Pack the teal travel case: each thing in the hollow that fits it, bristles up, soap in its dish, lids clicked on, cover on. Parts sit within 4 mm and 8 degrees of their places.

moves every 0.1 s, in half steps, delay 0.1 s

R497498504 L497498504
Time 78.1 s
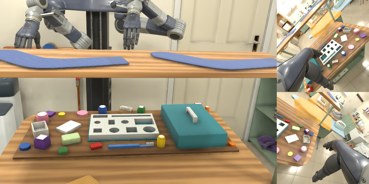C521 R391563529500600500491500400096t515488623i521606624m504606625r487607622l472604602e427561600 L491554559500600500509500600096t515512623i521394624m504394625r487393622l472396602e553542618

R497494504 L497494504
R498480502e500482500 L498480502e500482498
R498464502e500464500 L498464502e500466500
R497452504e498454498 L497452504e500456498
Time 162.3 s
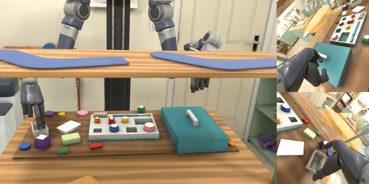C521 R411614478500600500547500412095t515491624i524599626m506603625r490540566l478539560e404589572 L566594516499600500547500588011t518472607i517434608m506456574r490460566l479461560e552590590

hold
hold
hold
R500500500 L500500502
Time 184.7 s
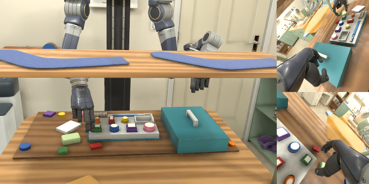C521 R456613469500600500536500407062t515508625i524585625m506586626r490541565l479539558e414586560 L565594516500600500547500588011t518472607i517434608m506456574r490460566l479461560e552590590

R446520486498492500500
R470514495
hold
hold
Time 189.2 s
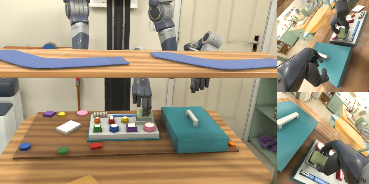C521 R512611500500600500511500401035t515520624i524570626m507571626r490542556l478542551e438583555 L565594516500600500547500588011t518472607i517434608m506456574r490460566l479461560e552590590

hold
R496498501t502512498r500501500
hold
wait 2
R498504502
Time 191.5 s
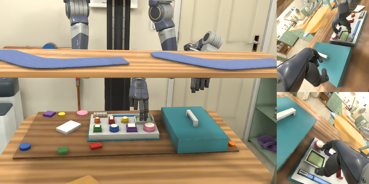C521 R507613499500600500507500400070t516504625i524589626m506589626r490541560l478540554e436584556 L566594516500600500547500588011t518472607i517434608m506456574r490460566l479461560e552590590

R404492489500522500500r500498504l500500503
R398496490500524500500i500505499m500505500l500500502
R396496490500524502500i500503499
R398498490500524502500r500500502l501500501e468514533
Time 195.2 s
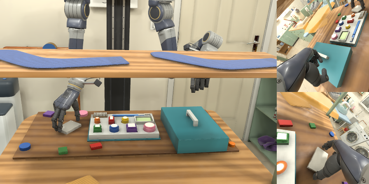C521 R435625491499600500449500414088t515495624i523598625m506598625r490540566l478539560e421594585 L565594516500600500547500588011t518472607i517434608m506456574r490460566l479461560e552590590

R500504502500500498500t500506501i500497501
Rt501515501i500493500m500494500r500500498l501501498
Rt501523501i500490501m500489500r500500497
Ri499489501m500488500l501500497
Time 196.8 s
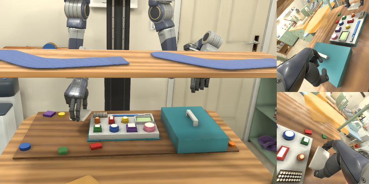C521 R448612493500600500485500401078t515500624i524593626m507593625r490541557l478541551e420594582 L565594516500600500547500588011t518472607i517434608m506456574r490460566l479461560e552590590

R545496508500462498500t501520500i500490500m500490499
R543498508500462498500t501522499i500489500m499489499r499502499e492498488
R543498508500462500500t501522500
R543498508500464500500t501521500i499491501m500490499
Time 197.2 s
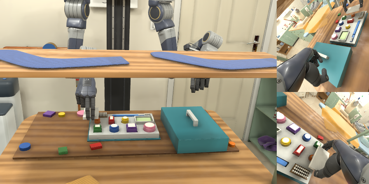C521 R459611494500600500515500401078t515500624i524593625m507593625r490542556l478541551e420594581 L565594516500600500547500588011t518472607i517434608m506456574r490460566l479461560e552590590

R543498508500462498500t500518501i499492501m500492500
R544500506498462498500t500516501i499493501m500493500
R544500506498462500500t500515501
R545498508500462500500t501517500m500492499
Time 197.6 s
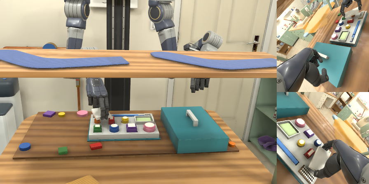C521 R469611495500600500543500410078t515500625i523593625m506593625r489543556l478541551e419593577 L565594516500600500547500588011t518472607i517434608m506456574r490460566l479461560e552590590

R543498508500464498500t501519500i500490501m500490499
R543500508500464498500t501520500
R543498508500462500500
R543498508500462500500t501519500
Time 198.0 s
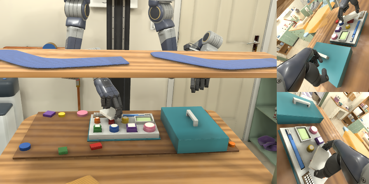C521 R479611496500600500566500425078t515500624i524593626m506593625r489543556l478541551e418591571 L565594516500600500547500588011t518472607i517434608m506456574r490460566l479461560e552590590

R543498508500462498500
R543498508500462498500
R543500508500464500500
R543500508500464500500
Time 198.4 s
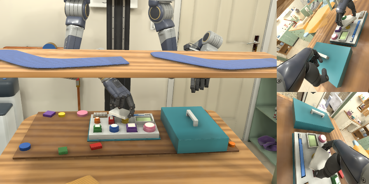C521 R489611497500600500585500448078t515500624i524593626m507593625r489543556l478541551e419588563 L565594516500600500547500588011t518472607i517434608m506456574r490460566l479461560e552590590

R543498508500462498500t501518501i499491501m500491500
R543500508500462498500
R543502508500462498500e514472456
R543502508500464498500t501520500i499490500m500490499
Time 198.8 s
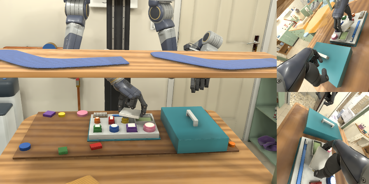C521 R499611499500600500597501475078t515500625i524593626m507593625r489543556l478541551e421584554 L565594516500600500547500588011t518472607i517434608m506456574r490460566l479461560e552590590

R540502505498466500500t501523499i499489500m500488499
R537504507498468500500t501525499i499488500
R529508507500474498500t501524499
R521510506500480498500t501521500i499490501m499490500
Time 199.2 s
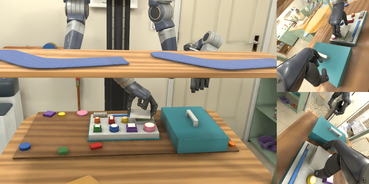C521 R508612499499600500600501501077t515500624i523593625m507593625r489543556l478541551e426578546 L565594516500600500547500588011t518472607i517434608m506456574r490460566l479461560e552590590

R510506504t500519500i500491501m500491500
R502500502t500516501i500492501m500492500
Rt500515501
Ri499492501
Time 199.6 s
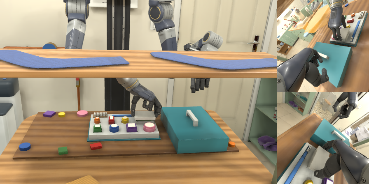C521 R512614500500600500599500510078t515500624i524593626m507593625r489543556l478541551e429576544 L566594516500600500547500588011t518472607i517434608m506456574r490460566l479461560e552590590

Rt501517500
Rt501520500i499491500m499491499
R496500501t501522500i499490500m499490499
Rt501521500
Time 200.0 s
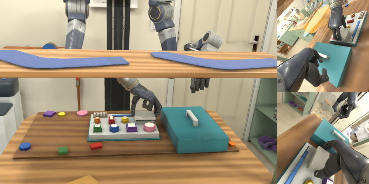C521 R512614500500600500599500510078t515500624i523593626m506593625r489543556l478541551e429576544 L566594516500600500547500588011t518472607i517434608m506456574r490460566l479461560e552590590

R498498502500498500500t501520500
R498498502t501518501i500491501m500491500
Rt501517501i500492501m500492500
Rt500516501i500493501m500493500
R497502504498500500500t501523500i499489501m500489499r500500501
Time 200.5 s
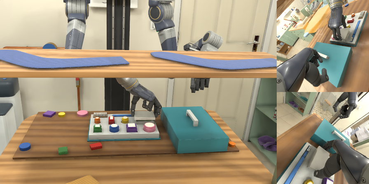C521 R511614500500600500599500511078t515500625i523593625m506593625r489543556l478541551e429576544 L566594516500600500547500588011t518472607i517434608m506456574r490460566l479461560e552590590

R497508504494500499500t501534497i499483500m500483498
R497514504t502537496i499481500m500482498
R497514504
R498514502t501535497i499482500r500500499
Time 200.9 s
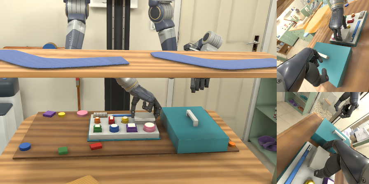C521 R511616500500600498599500511077t515501625i523593626m506593625r490543557l478541551e428577545 L566594516500600500547500588011t518472607i517434608m506456574r490460566l479461560e552590590

R498512502t501533497i499483500m500483498
R498508502t501532497i499484500m500484498
Rt501531498m500485499
Rt501530499i499485501
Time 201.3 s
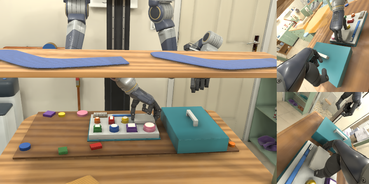C521 R511618500501600497599500511077t515501624i523593625m506593625r490543556l478541551e428577546 L566594516500600500547500588011t518472607i517434608m506456574r490460566l479461560e552590590

Rt501528499i499487501m500487499
Rt501526499m500488499
Rt500513501i500494501m500494500
R498500502t500501500i500499500m500499500
Rt500499500i500501500m500501500
R498500502t500498500i500503500m500503500
R498496502t500497500i500504500m500504500
R498492502t500494500i500506500m500507500r500499502l500499501
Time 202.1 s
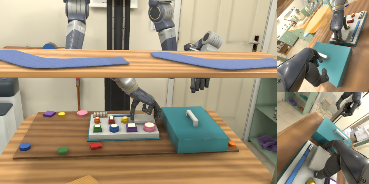C521 R511618500500600498599500511083t515498624i524596626m507595625r490543556l478541551e428577546 L566594516500600500547500588011t518472607i517434608m506456574r490460566l479461560e552590590

R498484502t500495500i500504500m500505500r500500504l501498505
R498478502r500499504
R498480502r500498506
Rt500501500r500498505
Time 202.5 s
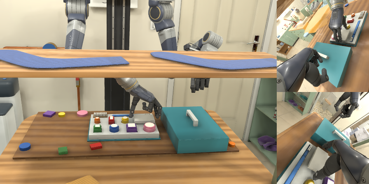C521 R511615500500600498599500511093t515492624i524600626m507601625r490542560l479539555e428577545 L566594516500600500547500588011t518472607i517434608m506456574r490460566l479461560e552590590

Rr500500503l500500502
Rr500500502
Rr500500502l500500502
Rt500509500i500492500m500491500r500499502l500500503
Rt500513500i500489500m500488500
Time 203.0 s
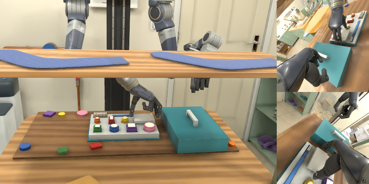C521 R511614500500600498599500511092t515493624i524600626m507601625r490541565l478539558e428577545 L566594516500600500547500588011t518472607i517434608m506456574r490460566l479461560e552590590

R498500502t500512500i500490499m500488500
R498502502t500511500i500490500m500488500
R497508504t500513500i500489500m500488500l501500500
R497512504t500513500i500488500m500488500
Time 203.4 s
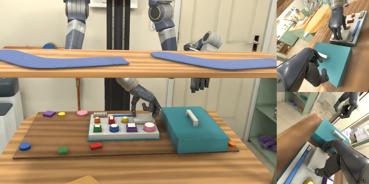C521 R511615500500600498599500511062t515509624i524586625m507585625r490540566l478539560e428577545 L566594516500600500547500588011t518472607i517434608m506456574r490460566l479461560e552590590

R498516502t500501500i500500499m499500500
R498524502500498500500t501507500i500497500m499500500r500500499l500500499
R495526503r500500498l500500498
hold
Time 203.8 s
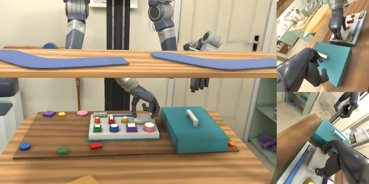C521 R511615500502600497599499511059t514508624i524585625m506579624r490540566l479539559e428577545 L565594517500600500547500588011t518472607i517434608m506456574r490460566l479461560e552590590

R498524502r500501498
hold
hold
R495510503t501508500m500502501
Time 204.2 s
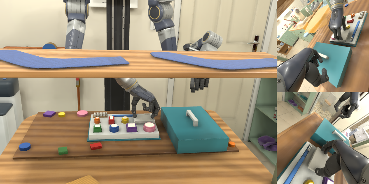C521 R511615500501600497599499511059t514508624i524585625m506579624r490541563l479539558e428577545 L565594516500600500547500588011t518472607i517434608m506456574r490460566l479461560e552590590

R495498503t501505500i500498500m500503501r500500501
R498490502t501501500i500498500m500504501r500500502l500500502
R494484501500502500500m500504501
R471482493500506500500t500498500r500500502
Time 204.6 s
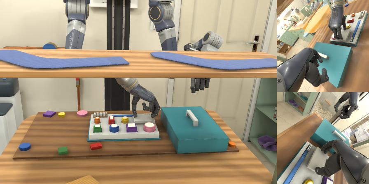C521 R511614500501600497599500511058t515511625i524584626m506583625r490541565l478539559e428577545 L566594516500600500547500588011t518472607i517434608m506456574r490460566l479461560e552590590

R445486480500512500500r500499501
R422490468500518498500t500499500
R408494459500522498500e453508514
R402498456500522500500
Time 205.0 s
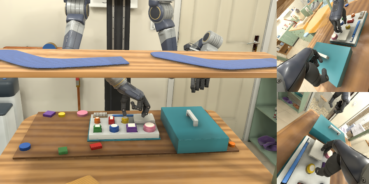C521 R498611494501600497600499501060t515509625i524584626m506584626r490540566l478539560e423579547 L566594516500600500547500588011t518472607i517434608m506456574r490460566l479461560e552590590

R402500458502522500500
R404498459502522500500
R404498459500522502500
R404500459500524502500
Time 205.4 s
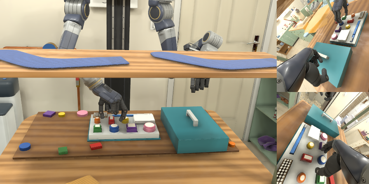C521 R477611484501600498599499483060t515509625i524584626m506584626r490540566l478539560e414580551 L565594516500600500547500588011t518472607i517434608m506456574r490460566l479461560e552590590

R404500459502524500500
R404498459502522500500
R404498459500522500500
R404500459500522500500
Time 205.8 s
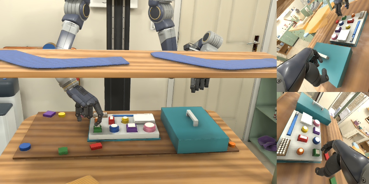C521 R455611475501600499594499466060t515509625i524584626m506584626r490540566l478539560e408580552 L565594516500600500547500588011t518472607i517434608m506456574r490460566l479461560e552590590

R402498456500522502500
R404498457500522502500e470480487
R404500459500524500500
R404502459500524500500
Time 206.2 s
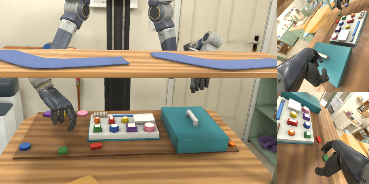C521 R434612465500600499587499451060t515509625i524584626m506584626r490540566l478539560e402577551 L565594516500600500547500588011t518472607i517434608m506456574r490460566l479461560e552590590

R406506459500522500500
R407512461500522500500
R415520465500520502500
R436532472500516502500
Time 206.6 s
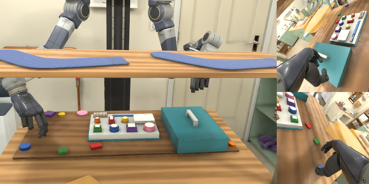C521 R413614456501600500577499436060t515509625i524584626m506584626r490540566l478539560e397572547 L565594516500600500547500588011t518472607i517434608m506456574r490460566l479461560e552590590

R460536483500510500500
R483524495
hold
hold
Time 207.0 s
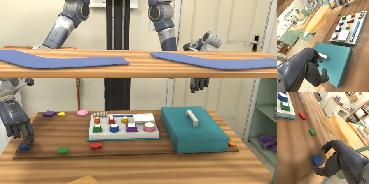C521 R405620453501600500573500432060t515509625i524584626m506584626r490540566l478539560e396568544 L565594516500600500547500588011t518472607i517434608m506456574r490460566l479461560e552590590

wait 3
R502498502
hold
R502498502
hold
hold
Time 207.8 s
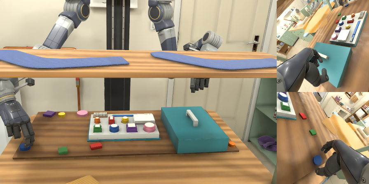C521 R405620453500600500573500432060t515509625i524584626m506584626r490540566l478539560e396568544 L565594516500600500547500588011t518472607i517434608m506456574r490460566l479461560e552590590

R502522502t500504500i500496500m500496500
R502542502t500512500i500489500m500488500
R502534502i500488500m500488500
R500512502t500511500i500488500m500488500
